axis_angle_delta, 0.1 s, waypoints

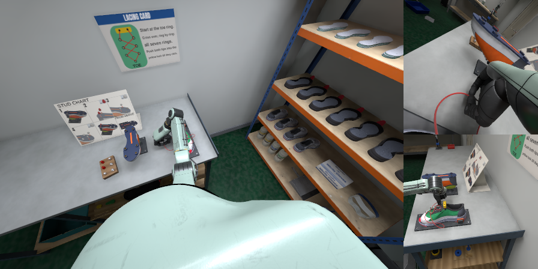R 645 -45 35, 0 0 -100, 20 98 0, 0, tips 22 47 128, 25 66 131, 8 53 80, -13 50 71. Base. Camera 94 -35 822, 51 -28 -81, -48 -88 0

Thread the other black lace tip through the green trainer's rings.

position: -0.1 0.0 0.4; rotation: 0.62 -0.16 -0.77 1.6; thumb: 0.3 1.6 -0.9; index: 0.3 -1.6 -0.9; middle: 0.0 0.0 -0.1; ring: 0.0 0.1 -0.1
base: 0.0 0.0 0.0
